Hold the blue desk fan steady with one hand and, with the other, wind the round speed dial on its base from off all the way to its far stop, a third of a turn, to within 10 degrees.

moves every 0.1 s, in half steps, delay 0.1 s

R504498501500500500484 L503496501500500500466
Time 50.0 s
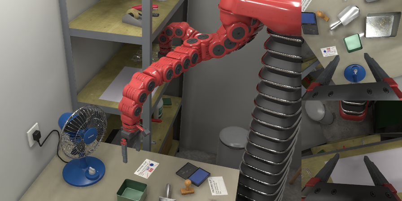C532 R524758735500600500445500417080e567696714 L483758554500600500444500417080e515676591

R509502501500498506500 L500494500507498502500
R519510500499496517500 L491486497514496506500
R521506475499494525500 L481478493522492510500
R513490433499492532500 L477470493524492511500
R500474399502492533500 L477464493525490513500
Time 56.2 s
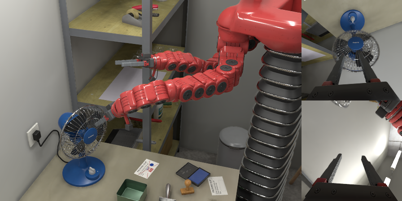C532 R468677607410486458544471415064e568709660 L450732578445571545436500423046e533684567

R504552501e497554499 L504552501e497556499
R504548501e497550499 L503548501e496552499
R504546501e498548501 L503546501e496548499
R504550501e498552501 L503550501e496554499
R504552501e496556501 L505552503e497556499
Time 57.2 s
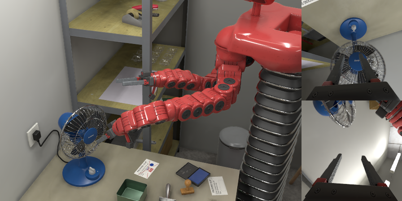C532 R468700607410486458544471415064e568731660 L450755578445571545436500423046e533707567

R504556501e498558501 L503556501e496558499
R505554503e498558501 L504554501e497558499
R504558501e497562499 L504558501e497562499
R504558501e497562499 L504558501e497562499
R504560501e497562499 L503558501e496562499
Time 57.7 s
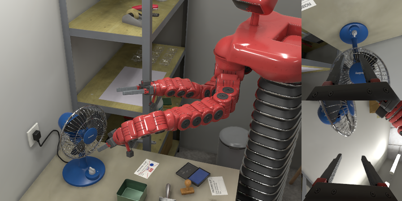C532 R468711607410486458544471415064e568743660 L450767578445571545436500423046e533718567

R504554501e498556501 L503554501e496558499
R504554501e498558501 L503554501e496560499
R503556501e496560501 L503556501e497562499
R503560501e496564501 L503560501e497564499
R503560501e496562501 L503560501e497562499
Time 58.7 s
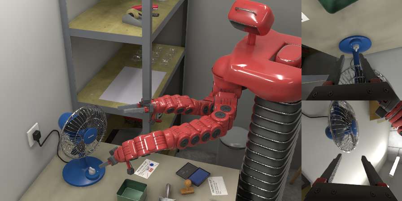C532 R469736607410486458544471415064e568768660 L450791578445571545436500423046e533743567

R504538501e496544499 L503538501e497546499
R504528501e494528500 L503528501e497536499
R504518501e497522499 L502518499e497524499
hold
R503504501
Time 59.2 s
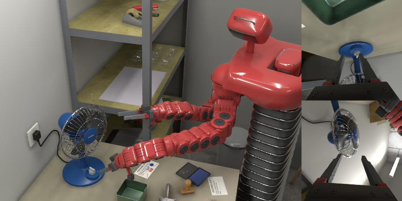C532 R469744607410486458544471415064e568776660 L450799578445571545436500423046e533751567

hold
R503498501
hold
hold
R475488508502500499500 L496502508501486502500
R450478515504500499500 L490504514499472504500e528520529
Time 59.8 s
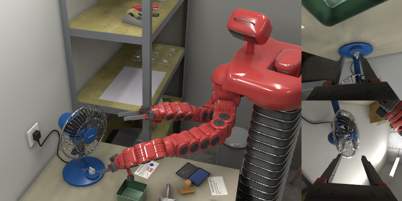C532 R468744607410486458544471415064e567777660 L450800578445571545437500423046e533752567

R439474521503500497500 L488504516500466506500e536524535
R449480518503500497500 L490498516500470506500e529526539
R461482516 L488496523500480506500e512536540
R469486509503498497500 L488494521500484506500e495564552
R469486509 L486494510500480506500e482582569
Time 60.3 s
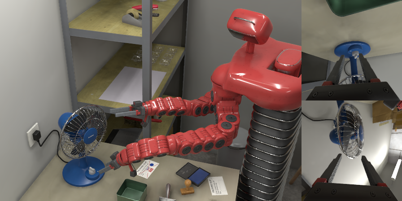C532 R458741610410488458543472414064e559769664 L447801582436569534452498412046e538756573

R467486508 L487496504502472506500e467594596
R466486506503500497500 L489502499503466503500e458586614
R468488504 L489510504503462501500e451570624
R470490497 L486514509504456501500e452554630
R471490494 L482514510503452501500e453544632
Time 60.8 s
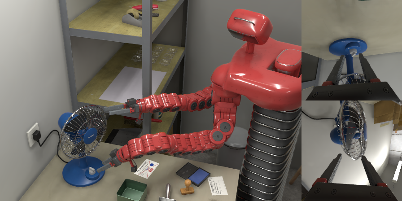C532 R451739611410491458543473414064e553761666 L444800582428566521470497405046e532771591

R474494491 L481512512503452501500e459538624
R482494495500500500482 L481510512503450501500e460538613
Re496480489 L479510513501450502500e467536602
R500498500 L481504512501458504500e474530584
L486500510499472503500
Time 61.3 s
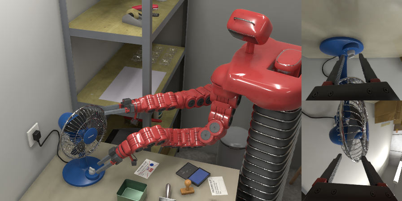C532 R446738609410491458543473414064e551754663 L440803584424565498503500400046e524779614

hold
hold
hold
hold
hold
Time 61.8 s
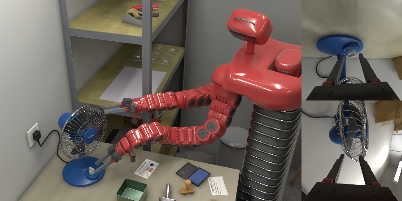C532 R446738610410491458543473414047e551754663 L438803585424564491512500401046e522782621

hold
hold
hold
L500496500
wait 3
R501498502500500500496 L489506499
L479516500
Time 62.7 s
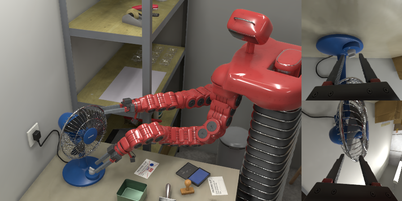C532 R446738609410491458543473414047e551754663 L438803585424564491512500401046e522782621

L475520499
R501500502 L477518499
L480514498
L483512499
hold
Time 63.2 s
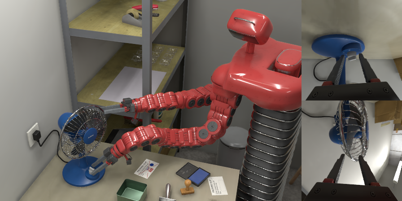C532 R447738609410490458543473414045e551754663 L433807585424565491511500401046e521783618

hold
hold
R501500502 L500498500500500500460
L500498500500500500460
L500498500500500500460
L503498501500500500466
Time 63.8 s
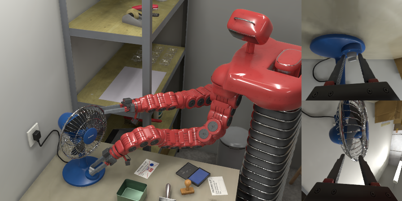C532 R447738609410490458543473414045e551754663 L432808585424564491512500401034e521783617

L503498501500502500500
L501498502499516498500
L501498502499532496500
L501498504501544496500
L502496506501550496500
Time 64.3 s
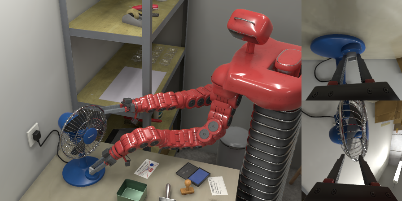C532 R447738609410490458543473414045e551754663 L432808585424565495506499400031e521782614

R500500500 L504496505501550496500
L504498507501552496500
L508500506501552496500
L510500505501550496500
L511502503503550497500
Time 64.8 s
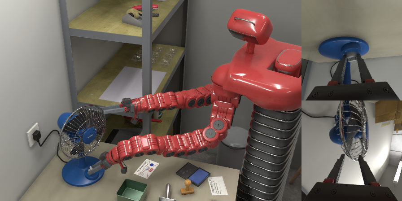C532 R446738610410491458543473414044e551754663 L431808585429567520471498404031e524774591

L511500503503546497515
L511496501503534497500
R503498497 L506494500
hold
L502494499499500498500
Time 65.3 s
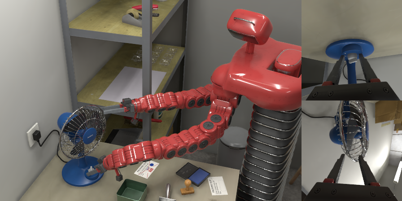C532 R446738610410491458543473414044e551754663 L432808586438567540446500416046e521764577

L503500501499486498500e510508514
L504502499499470498500
L502500499500458500500
L500492500499452503500e533536565
R506498498 L496490501499450504500e521546588
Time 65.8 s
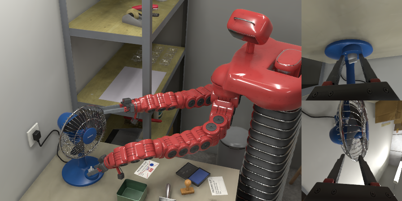C532 R446738610410491458543473414044e551754663 L432809585435569533455500410046e524766580

L496488499499448504500e503554612
R504498499 L497486497502448506500e486562630
R504498499 L501494491502446506500e474562640
L506500492502446506500e469560637
L508506493501450504500e477550620
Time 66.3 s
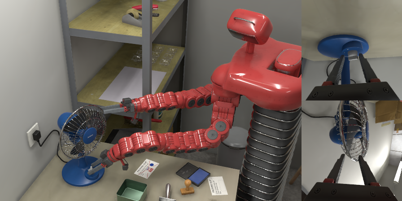C532 R446738610410491458543473414044e551754663 L431807586425566509488500401046e525776601

L505504496499462504500
L504500499
R504498499
L503496501498498501460
L501496502500500500460
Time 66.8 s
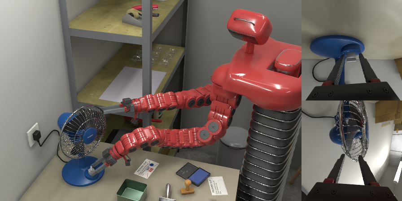C532 R446738610410491458543473414044e551754663 L432808584424564491512500401046e522783617

L502496499500500500460
hold
L502498499500500500468
hold
L502498499500502500500
L503498501499516498500
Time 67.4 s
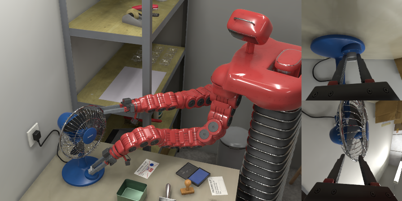C532 R446738610410491458543473414044e551754663 L432808585424564491512500401031e521783618

L501498502499530496500
L501498502498544494500
L501498504500548494500
L504498505500552494500
L506498506501552496500
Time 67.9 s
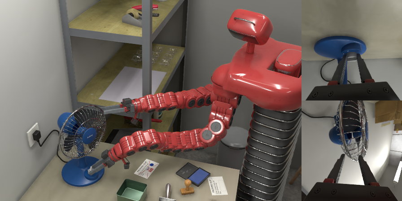C532 R446738609410491458543473414044e551754663 L431808585425566505492499400031e523780605

L508500506501552496500
L510500505501550497500
L512502505501550497500
L512500505501548497515
L510498505501534497500
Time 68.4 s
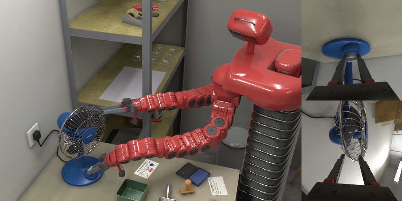C532 R446738610410491458543473414044e551754663 L431808585432567530458499409031e524769582

R504496499
hold
hold
L502500499499486498500e510502512
L502502499499470498500
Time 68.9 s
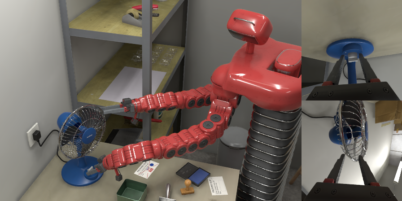C532 R446738610410491458543473414044e551754663 L432808586438567540446500416046e521763576

R504498499 L502500499500458500500
L500492500499452503500e531540568
L498490501499450504500e519552588
L497488499499450504500e501562613
L497488497502448506500e484564631
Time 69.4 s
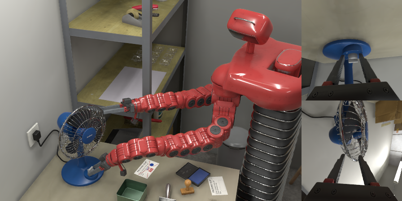C532 R446738610410491458543473414044e551754663 L432809586430568523468499405046e527769586

R506496498 L502494493502446506500e475562642
L504500492502446506500e467562638
L508506493501448504500
L507504496499462503500
hold
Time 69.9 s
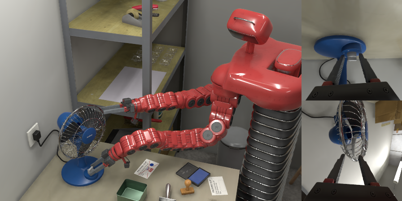C532 R446738610410491458543473414044e551754663 L431807585424565499502500400046e522781611

hold
R503498501 L501496502498498501460
R503498501 L501496502500500500460
L501498502500500500460
hold
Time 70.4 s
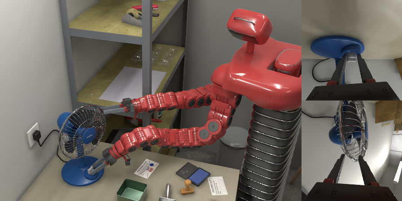C532 R446738610410491458543473414044e551754663 L432808585424564491511500401030e521782618

L502498499500502500500
L500498500499514498500
L500496500501530497500
L501496502501544496500
L501496504500550494500
